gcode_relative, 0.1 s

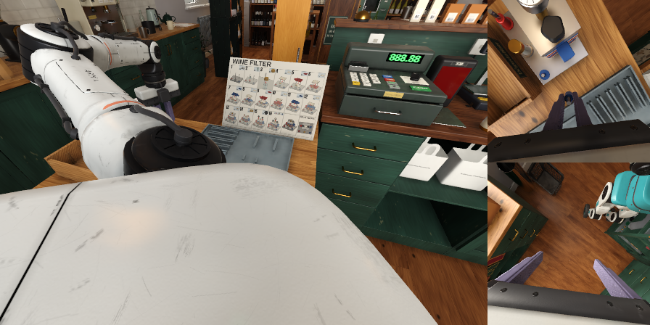R 360 -421 419, 0 0 -100, 0 100 0, 128. L -41 774 101, 1 -1 -100, 84 54 0, 21. Base. Head 77 41. Camera 88 82 506, 16 73 -66, 98 -22 0

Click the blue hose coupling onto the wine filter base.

T2 G91 G1 X-21.3 Y3.0 Z-0.4 A0.2 B0.1 C2.2 S0.0
